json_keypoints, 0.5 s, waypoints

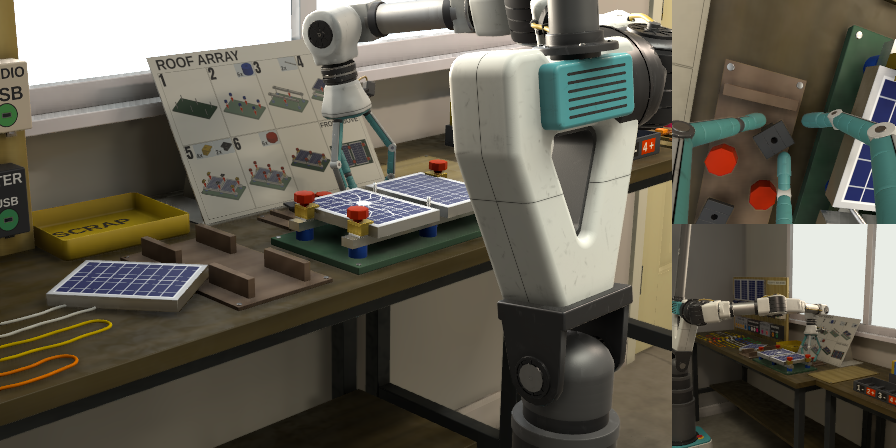R 671 -325 13, -13 -13 -98, -96 27 10, 45, tips 0 -29 200, 24 14 199, -26 15 200. Base. Camera -681 981 525, 71 -65 -29, -68 -74 0
{"arm": {"points": [687.5, -308.9, 130.9, 702.6, -333.7, 10.0, 640.2, -316.5, 16.2], "thumb": [0.0, -28.8, 199.5], "index": [24.4, 14.5, 199.4], "middle": [-25.6, 14.9, 199.5]}, "base": [0.0, 0.0, 0.000]}

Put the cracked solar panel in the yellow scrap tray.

{"arm": {"points": [687.6, -308.0, 206.5, 702.7, -332.8, 85.6, 640.2, -315.5, 91.8], "thumb": [0.0, -28.4, 199.5], "index": [24.6, 14.7, 199.5], "middle": [-25.4, 14.8, 199.5]}, "base": [0.2, -0.2, 0.000]}
